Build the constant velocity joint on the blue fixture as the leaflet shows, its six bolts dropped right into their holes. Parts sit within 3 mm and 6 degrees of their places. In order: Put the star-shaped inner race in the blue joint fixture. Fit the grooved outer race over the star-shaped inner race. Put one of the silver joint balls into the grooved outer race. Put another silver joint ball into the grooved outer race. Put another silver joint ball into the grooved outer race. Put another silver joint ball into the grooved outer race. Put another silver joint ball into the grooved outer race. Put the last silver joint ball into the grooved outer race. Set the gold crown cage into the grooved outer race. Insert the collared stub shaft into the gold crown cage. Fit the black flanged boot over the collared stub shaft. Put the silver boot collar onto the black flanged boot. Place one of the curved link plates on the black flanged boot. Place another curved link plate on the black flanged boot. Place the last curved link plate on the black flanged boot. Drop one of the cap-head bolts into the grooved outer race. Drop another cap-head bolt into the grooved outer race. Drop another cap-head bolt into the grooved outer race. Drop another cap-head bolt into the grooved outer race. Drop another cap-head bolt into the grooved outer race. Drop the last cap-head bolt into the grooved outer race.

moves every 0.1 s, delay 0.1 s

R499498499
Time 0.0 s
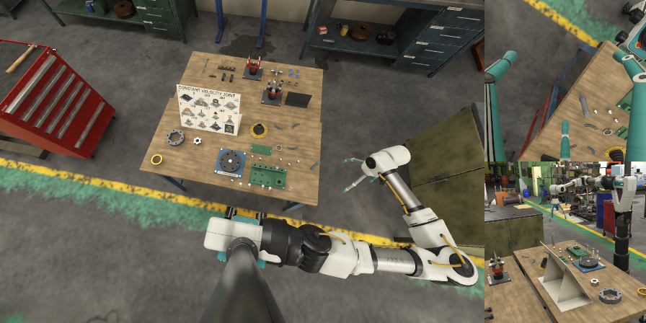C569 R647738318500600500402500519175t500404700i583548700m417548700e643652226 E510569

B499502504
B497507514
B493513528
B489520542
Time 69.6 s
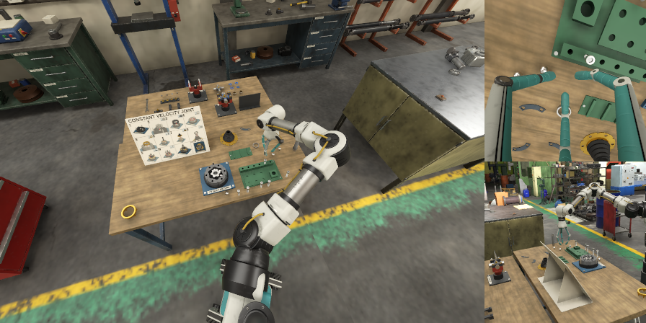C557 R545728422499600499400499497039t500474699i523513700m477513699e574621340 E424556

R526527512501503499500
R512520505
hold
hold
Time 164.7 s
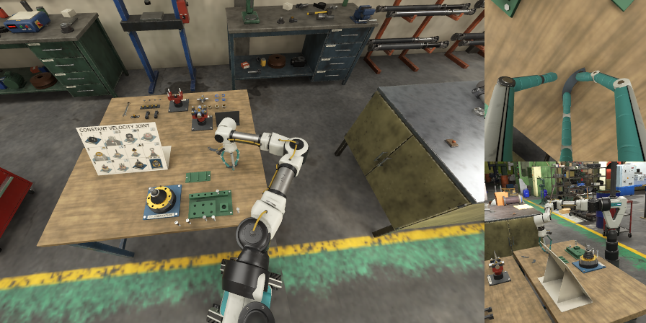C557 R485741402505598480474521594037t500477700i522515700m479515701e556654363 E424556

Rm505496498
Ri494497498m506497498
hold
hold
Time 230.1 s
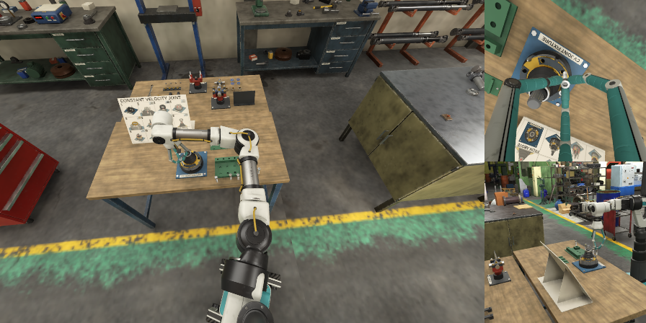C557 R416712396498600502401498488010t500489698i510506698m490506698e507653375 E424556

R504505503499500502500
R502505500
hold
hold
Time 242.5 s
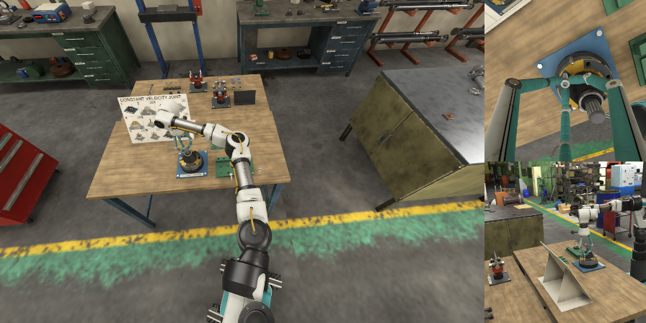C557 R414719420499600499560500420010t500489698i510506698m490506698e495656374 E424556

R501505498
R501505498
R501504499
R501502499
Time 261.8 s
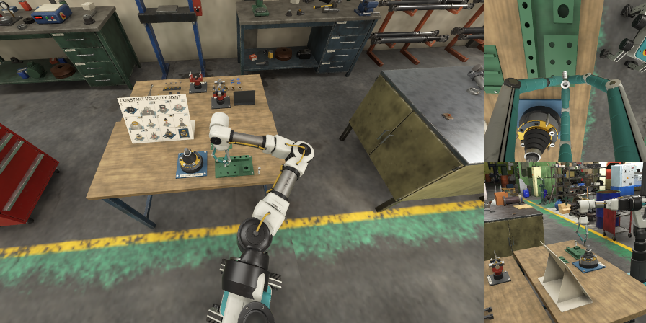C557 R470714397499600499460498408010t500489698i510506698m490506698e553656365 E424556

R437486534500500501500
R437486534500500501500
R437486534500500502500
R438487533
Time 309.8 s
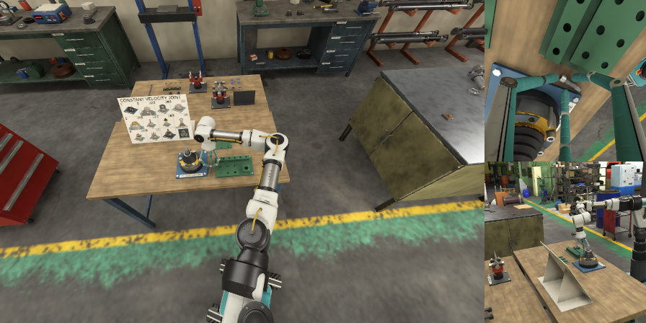C557 R452738404495599486504486401026t500480700i517510699m483510699e538656371 E424556

R502500499500506504500t500501500i499499500m501500500e510504497
R503502499501512509500t500505499i495497499m505497499
R504503498501515511500t500501500i499500500m501500500
R504504498501515511500
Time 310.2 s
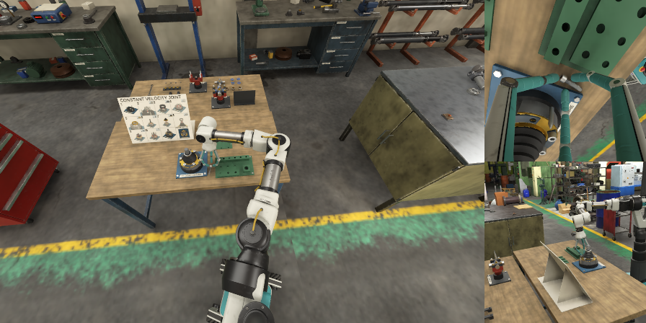C557 R453738404489599487497487401020t500483699i514508699m486508699e544656369 E424556

R502506497m498501501
R500509497
R499510497500502502500
R498510498
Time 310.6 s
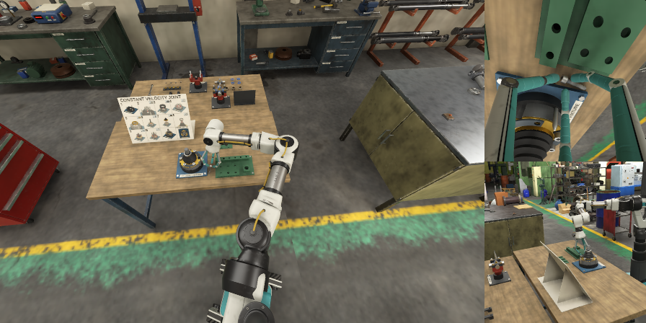C557 R452740404480597490488487402024t500482700i515509699m484509700e547655367 E424556

R499508498
R499506498
hold
R500501498
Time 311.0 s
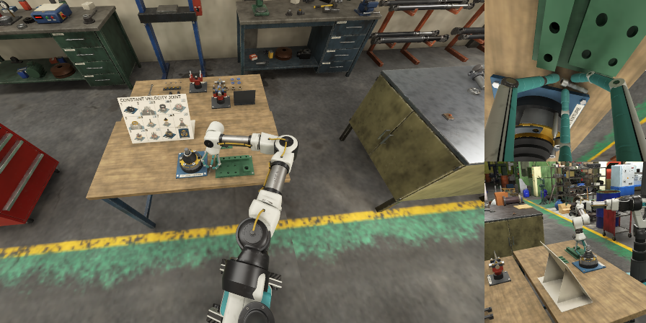C557 R452743404480597490487487402024t500482700i515509699m484509700e547655367 E424556

hold
Rt500505500i496497500m505497500
hold
Rt500505500m505497500
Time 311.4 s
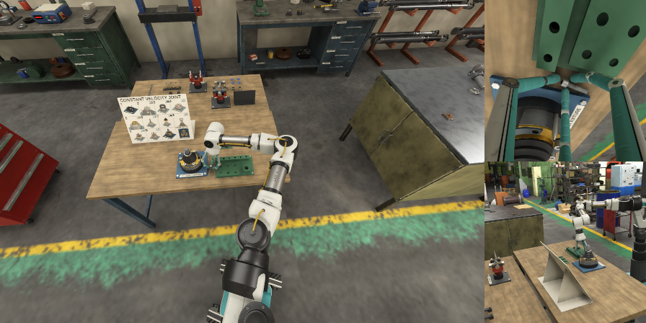C557 R452743404479597490487487402016t500486699i512507699m488507700e547655367 E424556

Rt500505500i496498500m504498500
Rt500503499i496498499m505497498
Rt500510496i487492495m514492494
Rt500516493i479487490m522487489
Rt500515494i481488491m519488491
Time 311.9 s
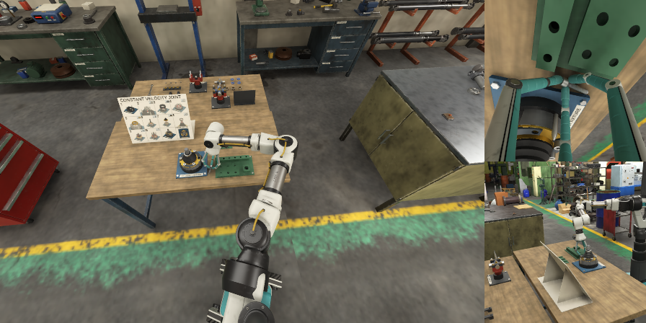C557 R452744404480597490487487402010t500488699i510506699m491506699e547655367 E424556

Rt500512496i486491494m514489494
Ri486490494
hold
hold
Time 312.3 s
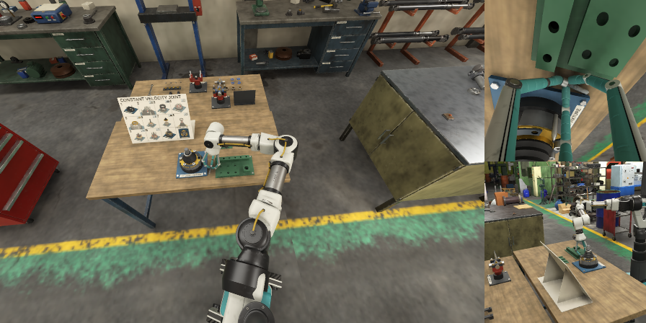C557 R452744403480597490487487402010t500489699i509506699m491506699e547655367 E424556

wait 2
R501495499
R502490500
R504482500i487489494m513488494e504504499
R506476501501500500500
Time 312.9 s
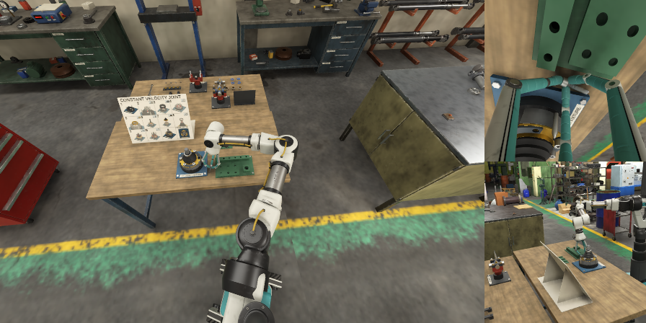C557 R452742404480597490487487402010t500488699i509506699m491506699e548656367 E424556

R505473500505497499500
R504474498509494498500
R501475497514490497500
R501475497517488497500
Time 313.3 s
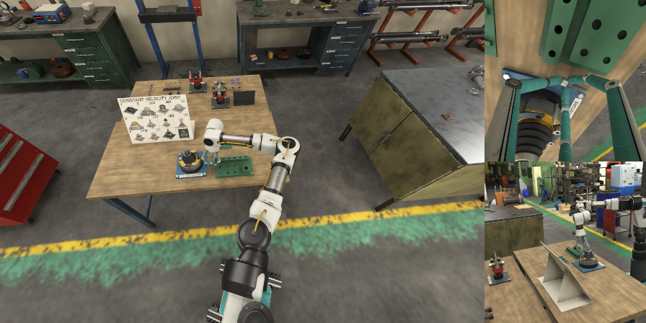C557 R453735404481598496492495400010t500488699i509506699m491506699e549657366 E424556

R501476497520486497500
R501477497522485498500
R500478497523483500500
R500478498524482501500
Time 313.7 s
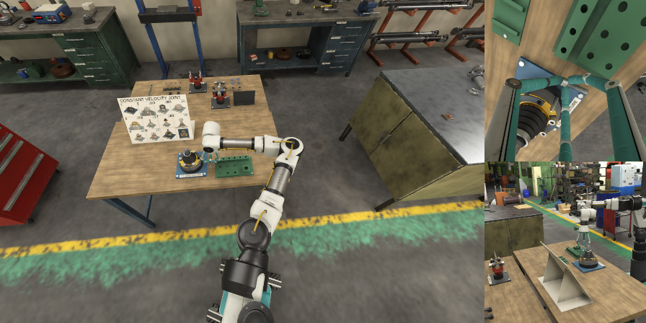C557 R453728405483597516509518402010t500488699i509506699m491506699e553656364 E424556

R500479499526480503500m512488494
R499480499527478504500e529499483
R499481500527477506500t500514495i486488493m513487493e534500479
R499482501526475508500t500516494i484487492m516486492e537501475
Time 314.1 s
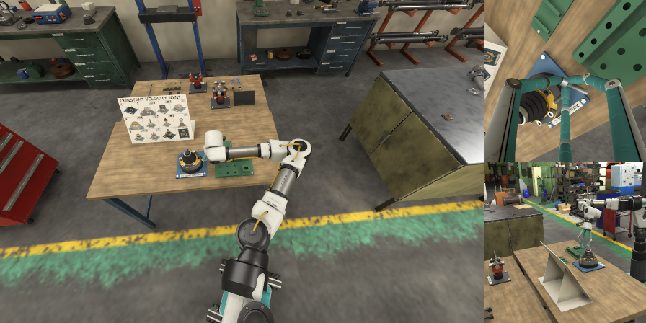C557 R452721408473588539529546416010t500488699i509506699m491505699e561654359 E424556

R498483502525474511500t500514495i487488493m513487493e541501470
R498485503524473512500t500516494i484487492m515486492e540504468
R497487504523472514500t500518493i482485491m518484491e539506466
R496488504521471515500t500516494i485487492m515486492e534510467
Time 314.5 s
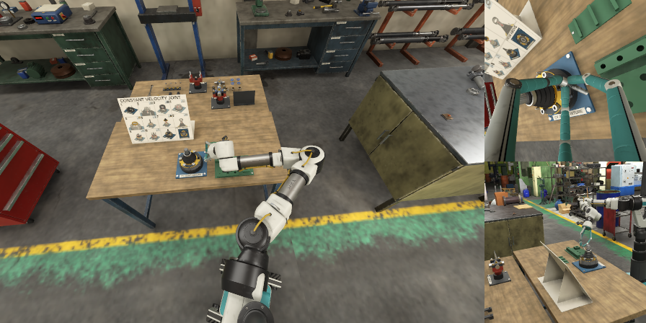C557 R449715410450571550543570443009t500488699i509505698m491505699e573656350 E424556

R494491505518470516500t500517493i483485491m517484491e530509471
R492493505516470517500t500519493i482485490m518484490
R490496505514470518500
R489498504512471518500t500519493
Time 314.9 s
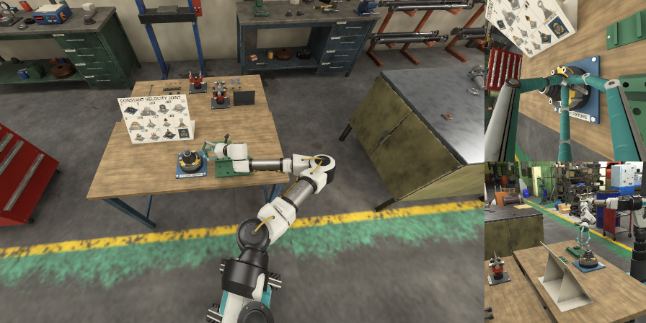C556 R445712412424551541543586472009t500488699i509505698m491505699e581658343 E424556

R489500503510472517500t500517494i485486492m516486492
R488502502508474517500t500513496i490489495m511489495
R488504501506475515500
R488505501504477514500t500515495m510489495
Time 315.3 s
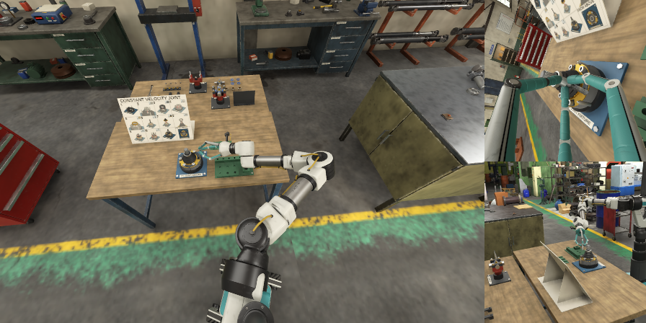C557 R440712412408533520532594493010t500487699i509504698m491504699e576653347 E424556

R489506500503479513500
R490506499502482511500
R491507499501488508500
R493506498
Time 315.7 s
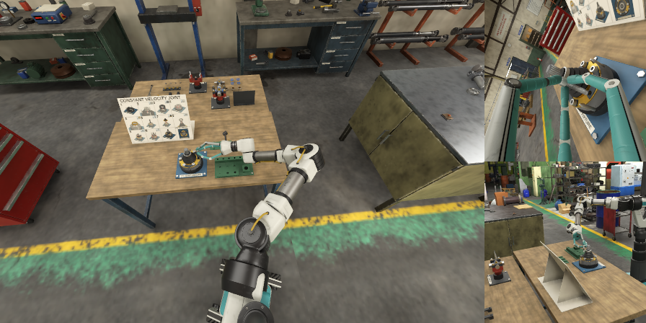C557 R436714411402521500521598501010t500487699i509504698m491504699e567654355 E424556

R495504498500497502500
hold
hold
R500499498
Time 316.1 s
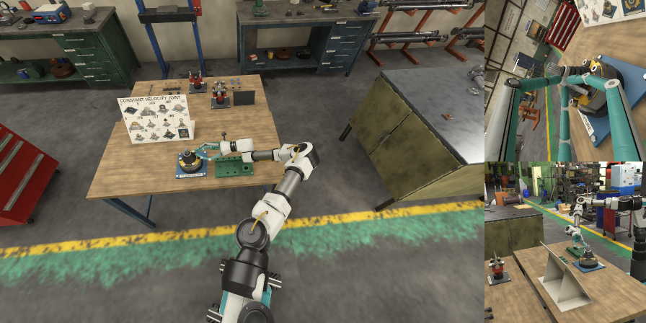C557 R435715410402519498519598502010t500487699i509504698m491504699e565655357 E424556

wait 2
R500499498500500502500
R499500498500500505500t500516494i490490495m510488495
R499501498500500506500
R499501498500500505500
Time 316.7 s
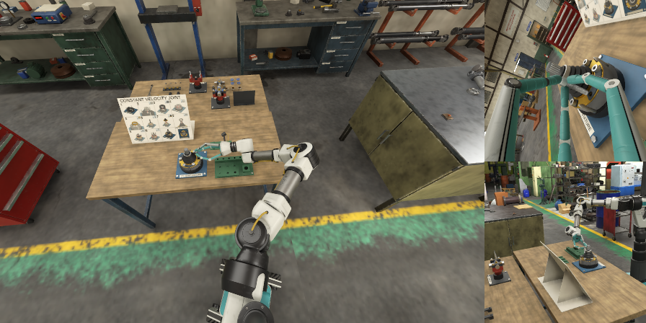C557 R435715410401516498516599501010t500487699i509505698m491504699e565656357 E424556

R500501499
R500502499
R500502499
R500502499
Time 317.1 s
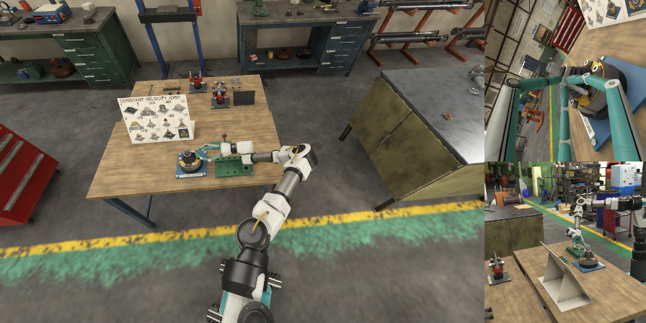C557 R434716410401513498513599502010t500487699i509505698m491504699e564658357 E424556

hold
Rt500517494i491489495m509488495
hold
hold
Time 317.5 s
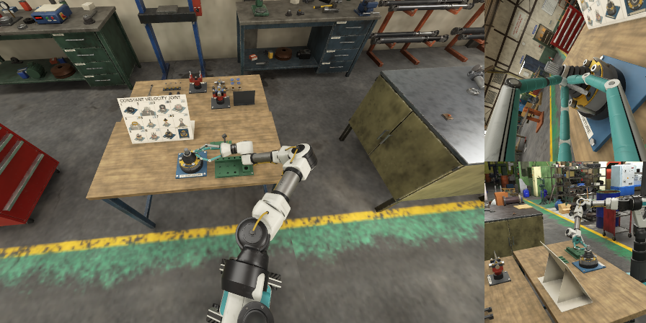C557 R434717410401513498513599501010t500487699i509505698m491505699e564658358 E424556

R501499498500501500500
R501500498500501501500
R501501498
R501502498
hold
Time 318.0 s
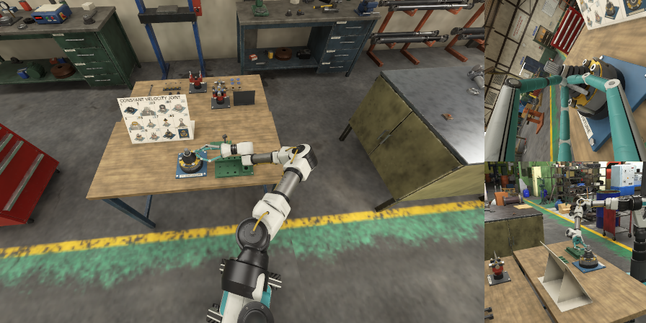C557 R435717410401512499512599501010t500487699i509505698m491505699e564658357 E424556

R501502499
R501502499
R500502499
R500502499
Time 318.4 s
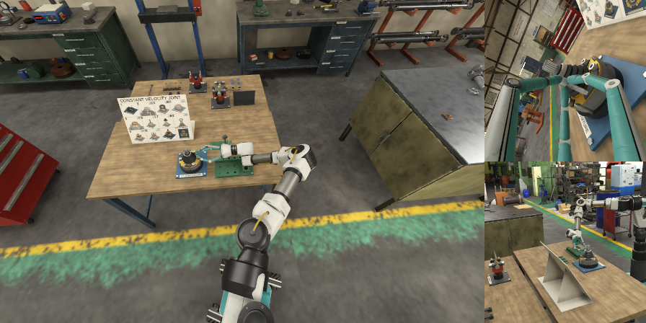C557 R435718410401512499512599501010t500487699i509505698m491505699e564659358 E424556

R500502498
R500503498t500516494i492489496
R500504498
R500504499
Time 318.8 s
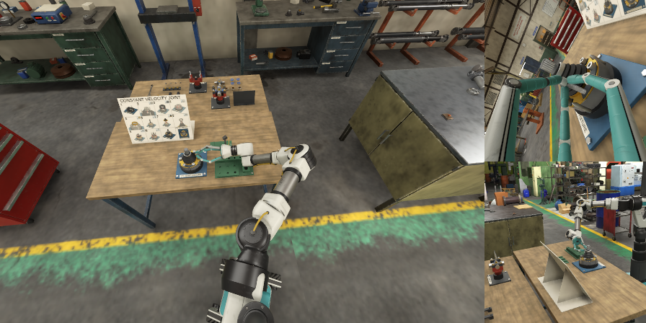C557 R435720410401512499512599501010t500487699i510504699m491505699e563659358 E424556

R500505499
R500504498
R500502498
hold
